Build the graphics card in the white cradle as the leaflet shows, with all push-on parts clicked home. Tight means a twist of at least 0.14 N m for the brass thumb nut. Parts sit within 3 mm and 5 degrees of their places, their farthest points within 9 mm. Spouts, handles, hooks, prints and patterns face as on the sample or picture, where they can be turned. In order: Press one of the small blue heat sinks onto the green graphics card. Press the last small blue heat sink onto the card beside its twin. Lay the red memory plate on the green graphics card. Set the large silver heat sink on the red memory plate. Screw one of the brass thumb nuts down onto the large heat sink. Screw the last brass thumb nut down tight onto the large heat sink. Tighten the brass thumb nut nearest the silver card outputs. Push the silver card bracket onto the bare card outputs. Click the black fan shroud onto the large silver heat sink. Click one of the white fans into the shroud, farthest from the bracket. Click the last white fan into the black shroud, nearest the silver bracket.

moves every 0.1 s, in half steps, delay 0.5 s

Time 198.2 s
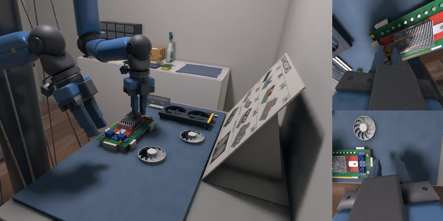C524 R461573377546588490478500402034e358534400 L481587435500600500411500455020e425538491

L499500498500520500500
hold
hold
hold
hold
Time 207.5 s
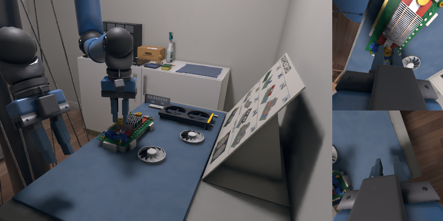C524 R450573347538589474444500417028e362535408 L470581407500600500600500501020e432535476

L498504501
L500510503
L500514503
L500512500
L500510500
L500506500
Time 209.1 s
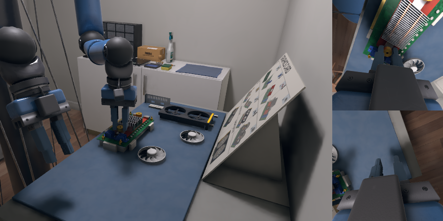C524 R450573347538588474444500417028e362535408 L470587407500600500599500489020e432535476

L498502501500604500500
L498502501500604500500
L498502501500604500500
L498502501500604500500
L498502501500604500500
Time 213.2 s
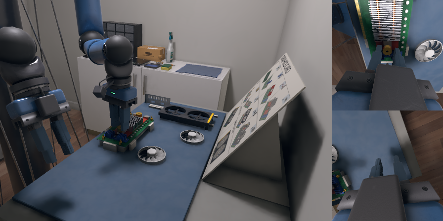C524 R450573347538589474444500417028e362535408 L470586406500600500588500452029e432535476

L500500500500500500481
hold
hold
hold
hold
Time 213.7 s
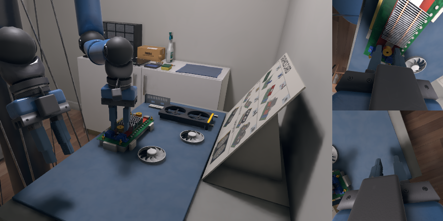C524 R450573347538589474444500417028e362535408 L470587406500600500600500492029e432535477

hold
L500500500500508500500
L500500500500542500500
L500500500500578500500
L500502500500594500500
L500502500500598500500
L500502500500598500500
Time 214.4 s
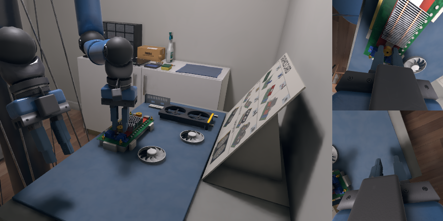C524 R450573347538588474444500417028e362535408 L470587406500600500600500492020e432535477

L500502500500598500500
L500502500500598500500
L500500500500598500500
L500500500500598500500
L500500500499598498500
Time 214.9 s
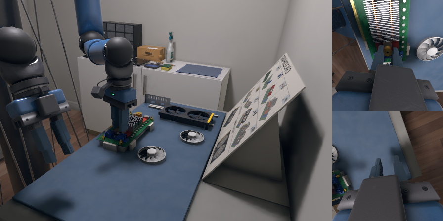C524 R450573348538588474444500417028e362535408 L470587406500600500572500431020e432535476

L500500500499598498500
L500502500500598500500
L500502500500598500500
L500500500500598500500
L500500500500598500500
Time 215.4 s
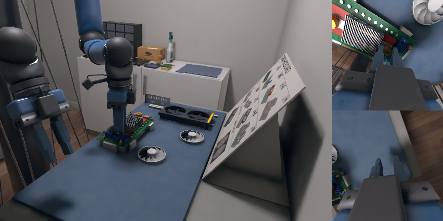C524 R450573347538589474444500417028e362535408 L470587406500600500487500401020e432535476

L502500499498600501500
L499500498500598500500
L499500498500598500500
L500500500498598501500
L500502500500590500510
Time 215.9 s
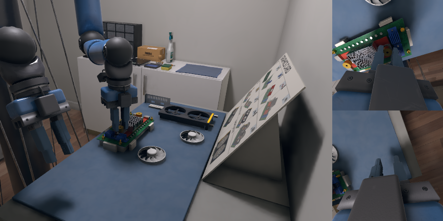C524 R450573348538588474444500417028e362535408 L470587407500600500413500451020e432535476

L500500500500556500508
hold
hold
hold
hold
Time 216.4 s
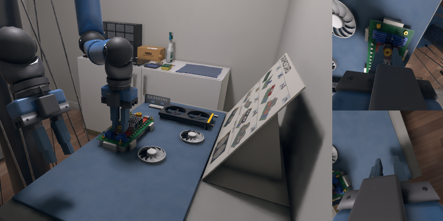C524 R450573348538588474444500417028e362535408 L470587406500600500409500542020e432535476

hold
hold
L500498500500486500500
L499494498500466500500
L499492498500438500500
L500494500500414500500
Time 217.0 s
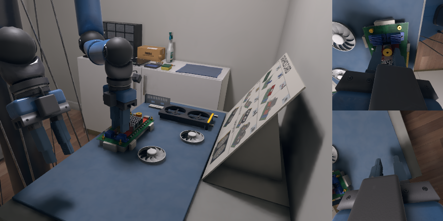C524 R450573347538589474444500417028e362535408 L470587406500600500422500563028e432535476

L500498500500402500500
L500500500500400500500
L500500500500400500500
L500498500500400500500
L500498500500400500500
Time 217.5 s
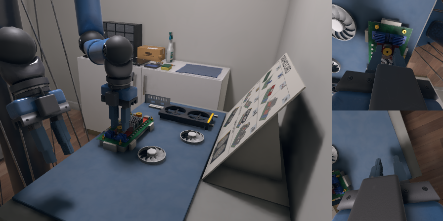C524 R450573347538589474444500417028e362535408 L469586406500600500405500532028e432535476

L500500500500400500500
L500500500500402500500
L500500500500402500500
L500500500500400500500
L500500500500400500500
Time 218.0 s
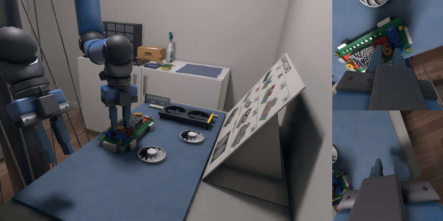C524 R450573347538589474444500417028e362535408 L470586406500600500419500441028e432535476

L500500500500400500500
L498500501500400500500
L498498501500400500500
L500500500500400500500
L500502500499400498500
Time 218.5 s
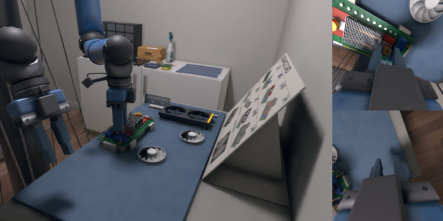C524 R450573347538589474444500417028e362535408 L470586406500600500501500400028e432535476

L500502500499406498500
L500504500500428500500
L500506500500452500500
L500504500500476500500
hold
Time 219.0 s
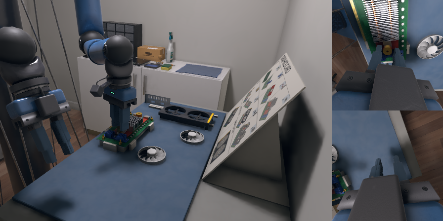C524 R450573347538588474444500417028e362535408 L470586406500600500582500443028e432535476

hold
L500498500500500500482
hold
hold
hold
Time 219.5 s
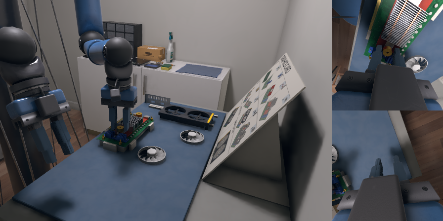C524 R450573347538589474444500417028e362535408 L470587406500600500599500489028e432535476

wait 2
L498500501500506500500
L498502501500540500500
L500502500500578500500
L500502500500594500500
L500502500500598500500
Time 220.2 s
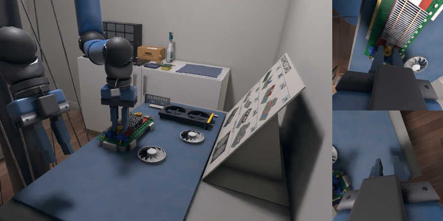C524 R450573347538588474444500417028e362535408 L470587406500600500599500489020e432535476

L500502500500598500500
L500502500500598500500
L500502500500596500500
L500502500500596500500
L500502500500598500500
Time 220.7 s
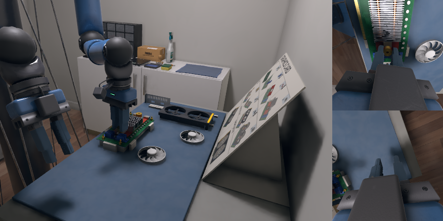C524 R450573348538588474444500417028e362535408 L470587406500600500577500437020e432535476

L500502500500598500500
L500502500500596500500
L500502500500596500500
L500502500500598500500
L500502500500598500500
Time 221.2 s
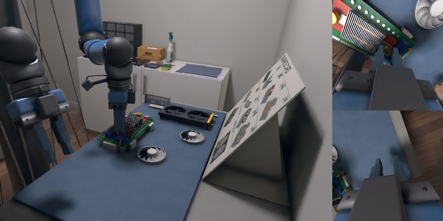C524 R450573348538588474444500417028e362535408 L469587406500600500496500400020e432535476

L500502500500598500500
L502502499500600500500
L500502497500598500500
L500502497500596500500
L500502497500596500500
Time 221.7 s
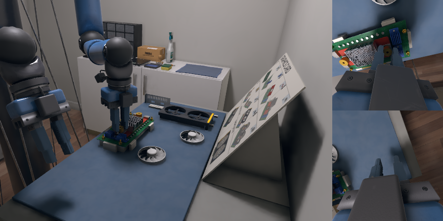C524 R450573348538588474444500417028e362535408 L469587407500600500418500442020e432535476

L499502498500590500510
L499502498500556500508
L499502498500520500500
hold
hold
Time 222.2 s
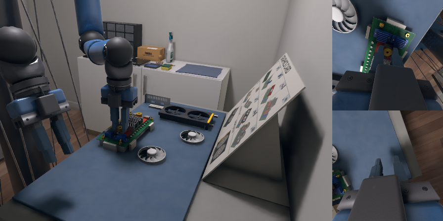C524 R450573348538588474444500417028e362535408 L470587407500600500405500531020e432535476

hold
hold
hold
L500496500500484500500
L500492500500466500500
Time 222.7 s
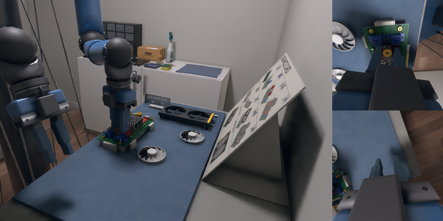C524 R450573347538589474444500417028e362535408 L469587406500600500421500562028e432535476

L500492500500438500500
L500494500500414500500
L500496500500404500500
L500498500500402500500
L500500500500402500500
L500500500500402500500
L500500500500400500500
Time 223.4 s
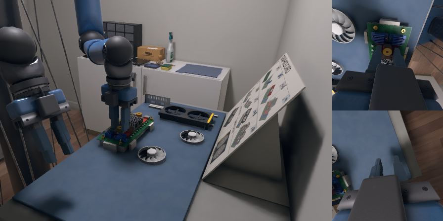C524 R450573347538589474444500417028e362535408 L469586406500600500408500538028e432535476

L500500500500400500500
L500500500500402500500
L500500500500402500500
L500500500500402500500
L498500501500402500500
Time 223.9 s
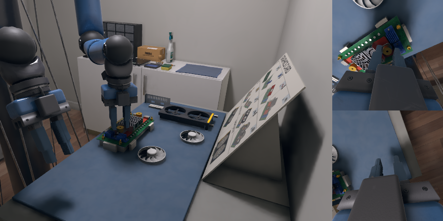C524 R450573347538589474444500417028e362535408 L470586406500600500414500449028e432535476

L498500501500400500500
L500500500500400500500
L500498500500402500500
L500500500500402500500
L500502500500402500500
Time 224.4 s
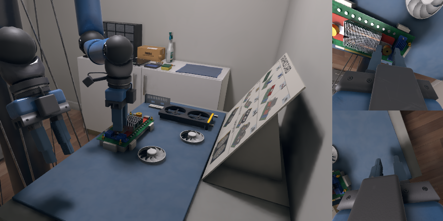C524 R450573347538589474444500417028e362535408 L470586406500600500491500400028e432535476

L500504500500406500500
L500504500500426500500
L500506500500452500500
L498504501500476500500
hold
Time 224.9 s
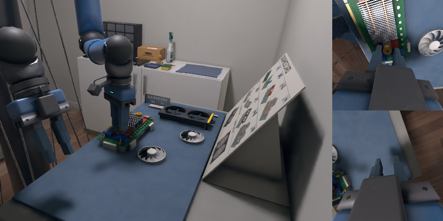C524 R450573347538588474444500417028e362535408 L469586406500600500576500435028e432535476

hold
L500500500500502500482
hold
hold
hold
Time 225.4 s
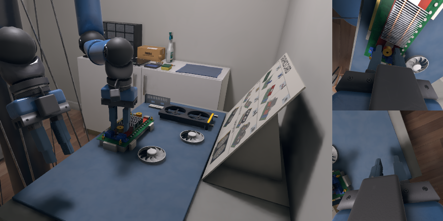C524 R450573347538589474444500417028e362535408 L469587406500600500599500488028e432535476

hold
hold
L500498500499506498500
L500500500499540498500
L500500500500576500500
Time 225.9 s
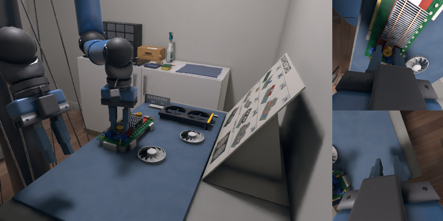C524 R450573347538589474444500417028e362535408 L469587406500600500599500487028e432535476

L500500500500592500500
L500500500499596498500
L500500500499596498500
L500500500499596498500
L500500500500596500500
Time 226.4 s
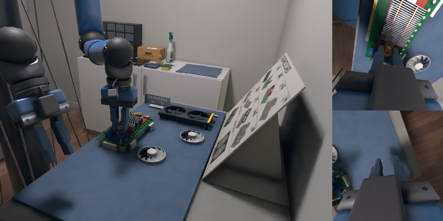C524 R450573347538589474444500417028e362535408 L470587406500600500597500474020e432535477

L500500500500596500500
L500500500499596498500
L500500500498596501500
L500500500498596501500
L500500500497596500500
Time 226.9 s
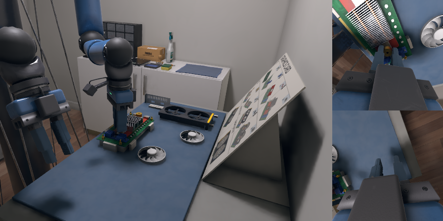C524 R450573347538589474444500417028e362535408 L470587406500600500540500408020e432535476

L500500500498596501500
L500500500498596501500
L500500500498596501500
L500500500498596501500
L500500500498596501500
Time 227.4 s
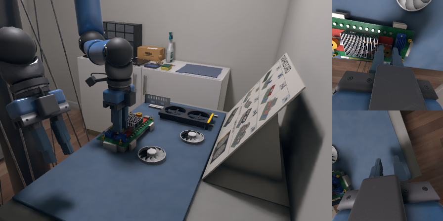C524 R450573347538588474444500417028e362535408 L470587406500600501451500413020e432535476

L500500500498596501500
L500500500498596501500
L500500500498590501510
L500500500500556500508
hold
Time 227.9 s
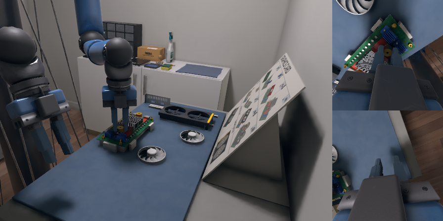C524 R450573347538588474444500417028e362535408 L470587406500600500401500485020e432535476

hold
hold
hold
hold
hold
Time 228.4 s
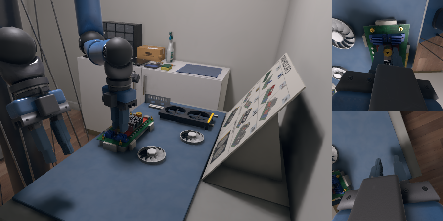C524 R450573347538588474444500417028e362535408 L470587406501600500420501560020e432535477

L500494500500486500500
L500492500500466500500
L499492498500438500500
L498494501498414501500
L498498501498404501500
L500500500501402502500
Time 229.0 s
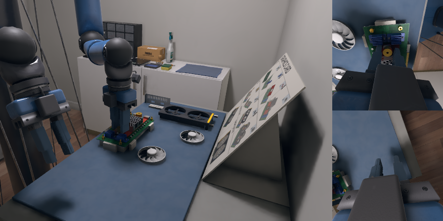C524 R450573347538589474444500417028e362535408 L470587406500600500420500560028e432535477

L500498500501402502500
L500500500500402500500
L500500500500402500500
L500500500500402500500
L500500500500402500500
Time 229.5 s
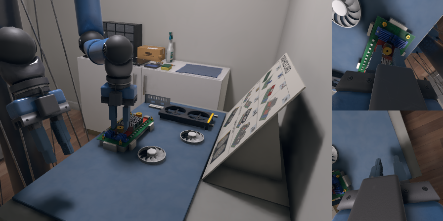C524 R450573347538589474444500417028e362535408 L469586406500600499400500501028e432535477

L500500500500402500500
L500500500500402500500
L500498500500402500500
L500498500500402500500
L500500500500402500500
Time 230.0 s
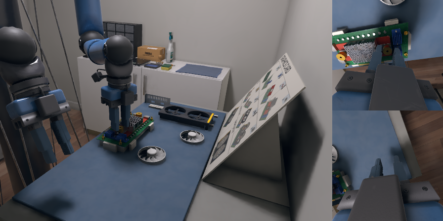C524 R450573347538589474444500417028e362535408 L470586406500600500440500420028e432535476

L498500501500402500500
L500500500500402500500
L500502500500402500500
L500504500500406500500
L498506501500426500500
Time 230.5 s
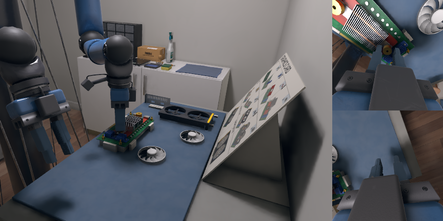C524 R450573347538589474444500417028e362535408 L470586406500600500529500404028e432535476

L500506500500452500500
L500504500500476500500
hold
hold
L500500500500502500482
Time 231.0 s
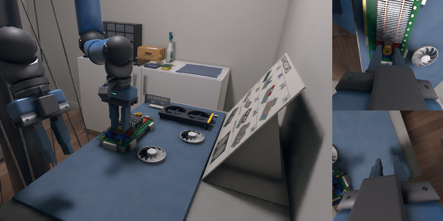C524 R450573347538588474444500417028e362535408 L470586406500600500594500465028e432535476

hold
hold
hold
L500498500500506500500
L500498500500540500500
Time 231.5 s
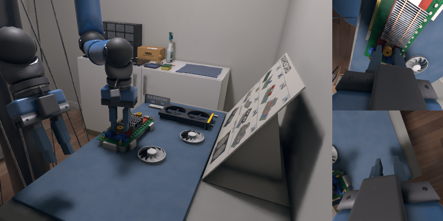C524 R450573347538589474444500417028e362535408 L470587406500600500599500488028e432535476

L500500500500576500500
L500500500500592500500
L500500500500596500500
L500500500500596500500
L500500500500596500500
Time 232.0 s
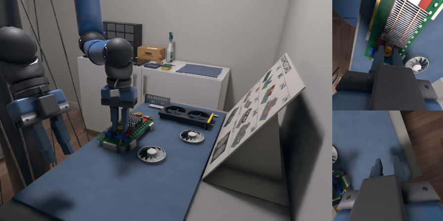C524 R450573347538589474444500417028e362535408 L470587406500600500599500485020e432535476

L500500500500596500500
L500500500500596500500
L500500500500596500500
L500500500500596500500
L500500500500596500500
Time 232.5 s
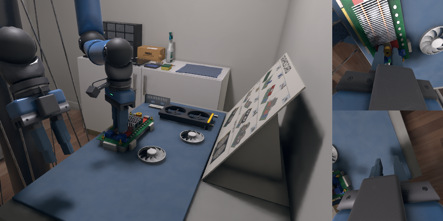C524 R450573347538588474444500417028e362535408 L470587406500600500556500417020e432535476

L500500500500596500500
L500500500500596500500
L500500500500596500500
L500500500500596500500
L500500500500596500500
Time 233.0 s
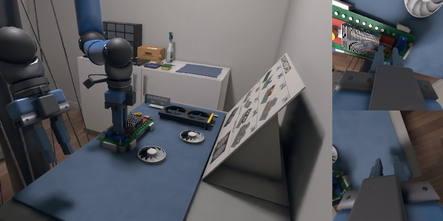C524 R450573347538588474444500417028e362535408 L470587406500600500468500405020e432535476

L500500500500596500500
L500500500500596500500
L500500500500596500500
L500500500500588500510
L500500500500554500509
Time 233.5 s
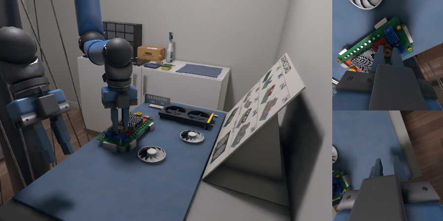C524 R450573347538588474444500417028e362535408 L470587406500600500405500468020e432535476

hold
hold
L500500500500500500500
hold
hold
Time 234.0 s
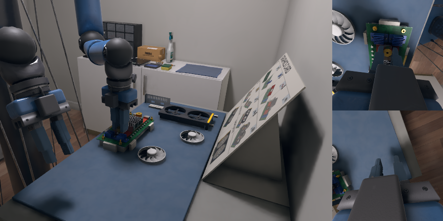C524 R450573347538588474444500417028e362535408 L470587406500600500416500554020e432535477

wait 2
L500494500500486500500
L500488500500466500500
L500490500500438500500
L498496501500414500500
L500498500500404500500
L500498500500402500500
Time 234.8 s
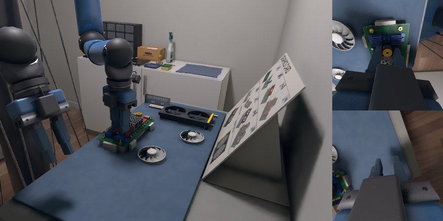C524 R450573347538588474444500417028e362535408 L470588406500600500420500560029e432535477

L500500500500402500500
L500500500500402500500
L500500500500402500500
L500500500498402501500
L498500501498402501500
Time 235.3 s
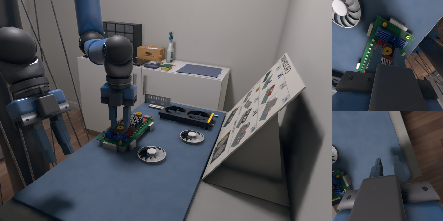C524 R450573347538588474444500417028e362535408 L470586406500600500400500501029e432535476

L498498501500402500500
L500498500500402500500
L500500500500402500500
L500500500500402500500
L500500500500402500500
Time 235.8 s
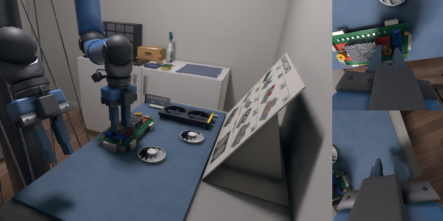C524 R450573347538589474444500417028e362535408 L470586406500600500440500420029e432535476

L500500500500402500500
L500500500500402500500
L500500500500402500500
L500502500500406500500
L500506500500428500500
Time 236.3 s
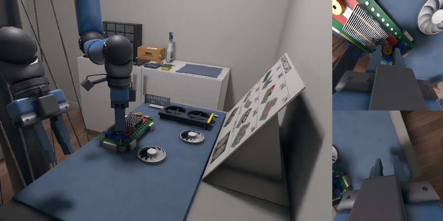C524 R450573347538588474444500417028e362535408 L470586406500600500529500404029e432535476

L500508500500452500500
L500506500500476500500
hold
hold
L498498501500500500481
